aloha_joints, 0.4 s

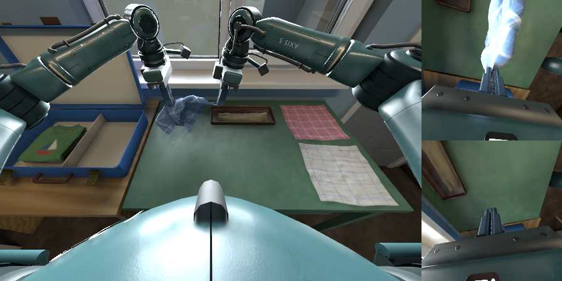R joints 93 20 -83 77 -83 88 -33, 525 -32 972, 0 21 -98, -100 0 0, 2. L joints 86 30 -72 81 87 -101 -39, 530 138 971, -1 -9 -100, -100 -1 1, 5. Torso joints 342. Base. Head 0 50. Camera 107 0 1266, 65 0 -76, 0 -100 0
[1.495, 0.517, -1.253, 1.408, 1.526, -1.771, -0.682, 0.04, 1.615, 0.345, -1.450, 1.339, -1.442, 1.533, -0.569, 0.02, 0.342, 0.000, 0.000, 0.000, 0.001, 0.869]

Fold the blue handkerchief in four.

[1.496, 0.521, -1.253, 1.408, 1.525, -1.773, -0.687, 0.06, 1.617, 0.354, -1.451, 1.342, -1.442, 1.539, -0.574, 0.00, 0.342, 0.000, 0.000, 0.000, 0.002, 0.869]
